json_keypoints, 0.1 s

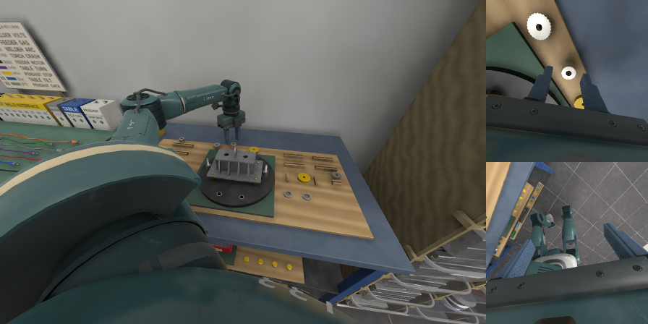R 303 -180 344, 0 0 -100, 0 -100 0, 110. L 452 558 57, 0 -1 -100, 100 0 0, 45. Base. Head 49 40. Camera 85 64 441, 50 58 -64, 76 -65 0
{"right": {"points": [303.0, -179.9, 463.6, 303.0, -114.9, 343.6, 303.0, -244.9, 343.6]}, "left": {"points": [452.5, 558.5, 177.2, 484.4, 557.7, 57.1, 419.5, 557.8, 57.4]}, "base": [0.0, 0.0, 0.000], "head": [0.857, 0.697]}

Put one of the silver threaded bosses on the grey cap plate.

{"left": {"points": [454.1, 557.7, 172.7, 480.2, 557.6, 52.4, 425.4, 557.7, 53.0]}}
